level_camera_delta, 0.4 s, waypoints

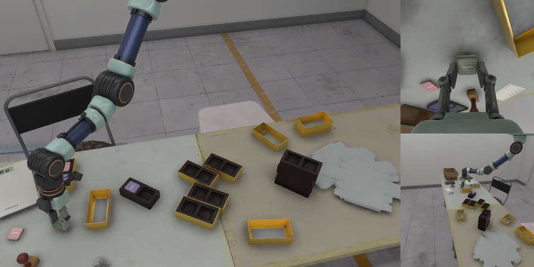R -433 913 567, -8 98 -16, 89 0 -45, 38. Base. Camera 946, 0 69 73, 100 0 0

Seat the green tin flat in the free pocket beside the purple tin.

R500472500500500500494 B500500500
